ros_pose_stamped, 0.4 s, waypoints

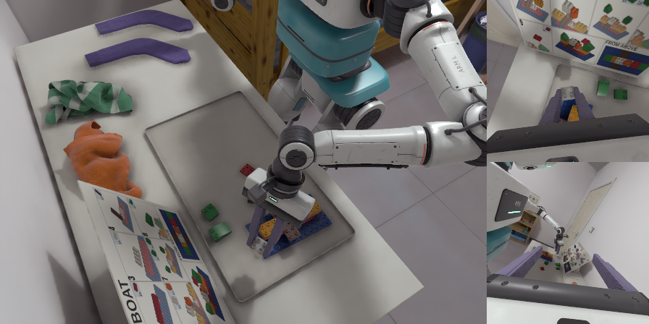R 347 -195 396, 21 97 -7, 91 -17 38, 128. L 494 428 89, 33 16 -93, 44 -90 0, 30. Base. Camera 668 667 814, -28 -50 -82, -88 48 0
right_pose: {position: {x: 0.3466, y: -0.1946, z: 0.3958}, orientation: {x: -0.471, y: -0.560, z: -0.603, w: 0.318}}
right_gripper: {position: 0.1280}
left_pose: {position: {x: 0.4942, y: 0.4284, z: 0.0890}, orientation: {x: -0.957, y: -0.222, z: -0.182, w: 0.042}}
left_gripper: {position: 0.0302}
base: {forward: 0.0000, left: 0.0000, turn_left: 0.000}

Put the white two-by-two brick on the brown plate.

right_pose: {position: {x: 0.3467, y: -0.1945, z: 0.3959}, orientation: {x: -0.471, y: -0.560, z: -0.603, w: 0.318}}
left_pose: {position: {x: 0.4371, y: 0.4050, z: 0.1002}, orientation: {x: -0.979, y: -0.082, z: -0.184, w: 0.014}}
left_gripper: {position: 0.0203}
